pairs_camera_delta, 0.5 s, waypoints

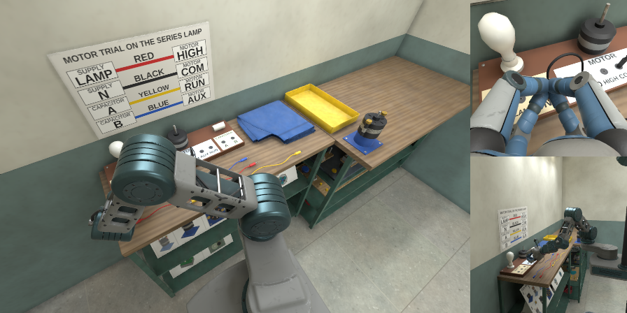R -339 48 817, -18 -30 94, 76 56 33, 3, tips 0 -9 155, 8 0 155, 0 12 158, -14 0 157. Base. Camera 748, 0 -67 -74

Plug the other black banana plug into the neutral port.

position x=-10 y=-8 z=+23 rotation rx=+10.7 ry=-14.7 rz=-10.3 grip=-3 thumb thumb_x=+0 thumb_y=+11 thumb_z=-7 index index_x=-20 index_y=+0 index_z=-13 middle middle_x=+0 middle_y=-26 middle_z=-16 ring ring_x=+24 ring_y=+0 ring_z=-15 | base forward=+0 left=+0 turn_left=+0.0
